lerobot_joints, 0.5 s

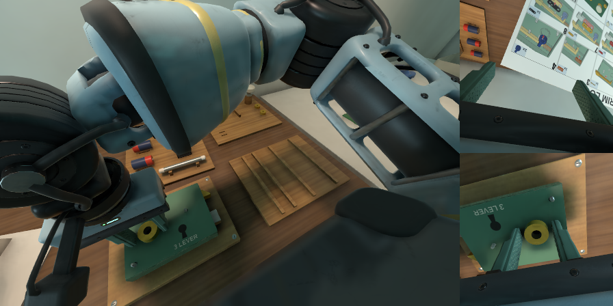R joints 146 5 -92 109 -70 83 -77, 363 54 56, -1 0 -100, 1 100 0, 42. L joints 170 60 -75 114 -66 114 -120, 397 300 317, 41 0 -91, 0 100 0, 110. Torso joints 259. Base. Head -27 48. Camera 229 -36 338, 60 -31 -74, -45 -89 0
{"right_j1.pos": 146.2, "right_j2.pos": 5.0, "right_j3.pos": -92.1, "right_j4.pos": 108.7, "right_j5.pos": -70.2, "right_j6.pos": 83.3, "right_j7.pos": -77.5, "right_grip.pos": 39, "left_j1.pos": 169.9, "left_j2.pos": 59.8, "left_j3.pos": -74.8, "left_j4.pos": 113.5, "left_j5.pos": -66.5, "left_j6.pos": 114.4, "left_j7.pos": -119.8, "left_grip.pos": 100, "t1.pos": 258.8, "forward.pos": 0.0, "left.pos": 0.0, "turn_left.pos": 0.0, "pan.pos": -27.0, "tilt.pos": 47.6}

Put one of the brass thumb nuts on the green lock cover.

{"right_j1.pos": 148.1, "right_j2.pos": 13.8, "right_j3.pos": -90.1, "right_j4.pos": 109.8, "right_j5.pos": -67.5, "right_j6.pos": 87.7, "right_j7.pos": -86.0, "right_grip.pos": 39, "left_j1.pos": 170.1, "left_j2.pos": 59.7, "left_j3.pos": -74.8, "left_j4.pos": 113.3, "left_j5.pos": -66.4, "left_j6.pos": 114.5, "left_j7.pos": -119.8, "left_grip.pos": 100, "t1.pos": 257.8, "forward.pos": 0.0, "left.pos": 0.0, "turn_left.pos": 0.0, "pan.pos": -26.9, "tilt.pos": 47.5}
